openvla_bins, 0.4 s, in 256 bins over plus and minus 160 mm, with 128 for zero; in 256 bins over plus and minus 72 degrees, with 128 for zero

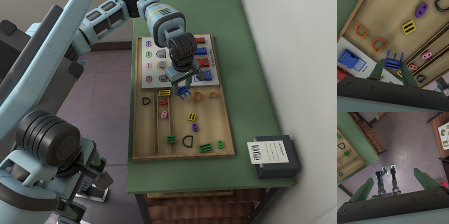R -179 158 621, 2 57 82, -27 79 -54, 110. L 50 -87 1086, 2 57 82, -84 45 -29, 45. Base. Camera 907, -2 -57 -82

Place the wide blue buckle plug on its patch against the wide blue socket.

128 128 128 128 128 128 255 138 97 144 127 98 85 81 128 128 128
